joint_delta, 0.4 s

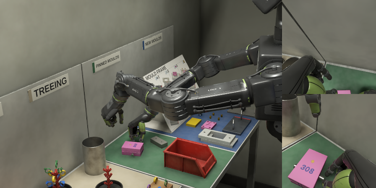R joints 66 24 -93 70 54 -36 68, 594 -35 19, -9 39 -92, 100 5 -8, 1, tips 14 35 125, 16 58 127, 6 44 69, -10 41 61, -22 40 55. L joints 77 12 -77 55 61 -69 73, 655 38 148, -15 -38 -91, -89 -35 29, 12, tips 15 -28 125, 15 -66 126, 6 -43 75, -10 -40 66, -21 -39 59. Torso joints 467. Base. Camera 125 1388 847, 27 -89 -37, -96 -28 -4

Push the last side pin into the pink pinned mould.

R509516504520508489495571t501453499i499548497m500500505r500500505l500500503 L509545507593498461538559t500540499i500460498m500500500r500500500l500500500 B500500500
